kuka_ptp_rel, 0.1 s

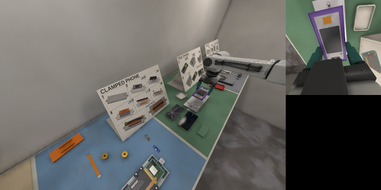R joints 96 89 -101 80 91 -79 -106, 611 -559 108, 0 0 -100, 100 0 0, 70. Torso joints 411. Base. Head -44 40. Camera 503 136 539, 55 -53 -65, -69 -72 0

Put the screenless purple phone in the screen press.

PTP_REL {A1 -0.55, A2 -0.78, A3 -0.24, A4 -1.28, A5 -0.48, A6 0.38, A7 -0.60}
GRIP(60.8)
